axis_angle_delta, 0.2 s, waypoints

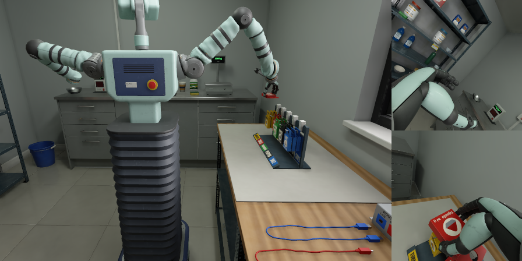R 196 -669 297, 32 17 -93, 55 -84 3, 55, tips 13 8 104, 18 79 107, 3 73 105. L 459 599 391, 100 0 -1, 0 -100 -1, 65, tips 13 0 104, 18 -78 105, 3 -78 105. Base. Camera -1145 -267 538, 94 1 -33, 2 -100 0

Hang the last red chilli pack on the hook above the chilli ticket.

right position: -0.2 -0.1 -0.7; rotation: -0.38 0.75 0.53 4.6; gripper: 4.0; thumb: 0.0 1.1 -0.1; index: 0.0 -0.3 0.0; middle: 0.0 -0.9 -0.1
left position: 0.0 -0.3 0.1; rotation: -0.09 -0.63 -0.77 0.4; gripper: 6.6; thumb: 0.0 0.0 0.0; index: 0.0 0.0 0.0; middle: 0.0 0.0 0.0
base: 0.0 0.0 0.0
